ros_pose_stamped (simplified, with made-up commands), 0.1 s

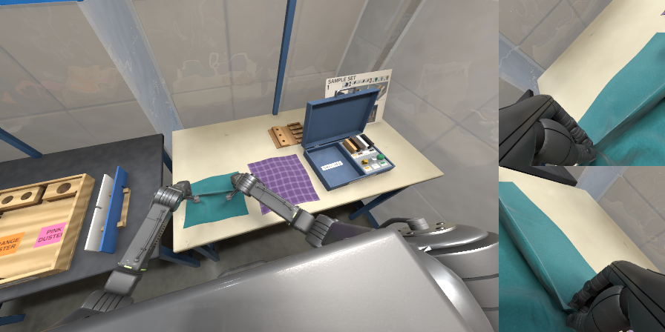R 496 -53 833, 0 0 -100, 98 21 0, 0, tips 14 29 105, 20 41 105, 6 42 105, -8 34 54, -18 33 48. L 493 155 870, 0 0 -100, -100 9 0, 0, tips 11 -31 106, 15 -42 105, 6 -41 106, -9 -36 47, -18 -35 43. Base. Head -15 55. Camera 122 -18 1542, 55 -14 -82, -25 -97 0
right_pose: {position: {x: 0.4960, y: -0.0526, z: 0.8330}, orientation: {x: 0.629, y: 0.777, z: 0.002, w: 0.000}}
right_gripper: {position: 0.0000}
right_thumb: {thumb_x: 0.0135, thumb_y: 0.0292, thumb_z: 0.1049}
right_index: {index_x: 0.0205, index_y: 0.0411, index_z: 0.1051}
right_middle: {middle_x: 0.0057, middle_y: 0.0417, middle_z: 0.1051}
right_ring: {ring_x: -0.0080, ring_y: 0.0339, ring_z: 0.0540}
right_little: {little_x: -0.0177, little_y: 0.0333, little_z: 0.0484}
left_pose: {position: {x: 0.4930, y: 0.1552, z: 0.8703}, orientation: {x: -0.673, y: 0.740, z: 0.000, w: 0.001}}
left_gripper: {position: 0.0000}
left_thumb: {thumb_x: 0.0111, thumb_y: -0.0314, thumb_z: 0.1057}
left_index: {index_x: 0.0145, index_y: -0.0420, index_z: 0.1052}
left_middle: {middle_x: 0.0057, middle_y: -0.0410, middle_z: 0.1059}
left_ring: {ring_x: -0.0089, ring_y: -0.0358, ring_z: 0.0470}
left_little: {little_x: -0.0183, little_y: -0.0349, little_z: 0.0428}
base: {forward: 0.0000, left: 0.0000, turn_left: 0.000}
head: {pan: -0.254, tilt: 0.959}

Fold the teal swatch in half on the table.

right_pose: {position: {x: 0.4957, y: -0.0531, z: 0.8344}, orientation: {x: 0.629, y: 0.777, z: 0.001, w: 0.001}}
right_thumb: {thumb_x: 0.0144, thumb_y: 0.0514, thumb_z: 0.0964}
right_index: {index_x: 0.0170, index_y: 0.0319, index_z: 0.1011}
right_middle: {middle_x: 0.0045, middle_y: 0.0334, middle_z: 0.0998}
right_ring: {ring_x: -0.0081, ring_y: 0.0339, ring_z: 0.0521}
right_little: {little_x: -0.0177, little_y: 0.0333, little_z: 0.0464}
left_pose: {position: {x: 0.4933, y: 0.1553, z: 0.8702}, orientation: {x: -0.673, y: 0.740, z: 0.000, w: 0.000}}
left_thumb: {thumb_x: 0.0144, thumb_y: -0.0552, thumb_z: 0.0961}
left_index: {index_x: 0.0164, index_y: -0.0309, index_z: 0.1011}
left_middle: {middle_x: 0.0040, middle_y: -0.0313, middle_z: 0.1003}
left_ring: {ring_x: -0.0090, ring_y: -0.0360, ring_z: 0.0468}
left_little: {little_x: -0.0178, little_y: -0.0342, little_z: 0.0435}
base: {forward: -0.0001, left: 0.0001, turn_left: 0.000}
